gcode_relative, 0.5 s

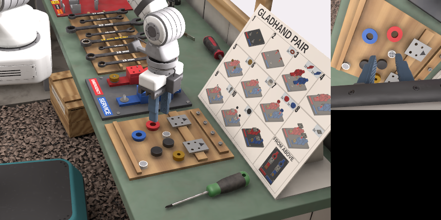R 417 -484 82, 0 0 -100, 74 67 0, 34. Base. Camera 193 -1447 775, 20 80 -57, 98 -20 5

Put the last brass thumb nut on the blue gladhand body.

G91 G1 X19.9 Y-62.6 Z-2.5 A-0.1 B-0.1 C40.5 S33.8
